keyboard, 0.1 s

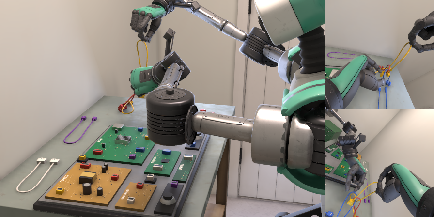R -63 275 1426, -34 88 -34, -40 -46 -79, 0, tips 18 41 107, 20 54 108, 6 45 63, -10 43 56, -22 42 50. L -44 392 1382, 13 52 84, 99 -7 -11, 9, tips 15 -30 124, 15 -64 125, 6 -44 74, -10 -40 66, -22 -39 60. Base. Camera 514, 0 32 95, 100 0 0

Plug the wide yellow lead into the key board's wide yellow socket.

L> f2 w4
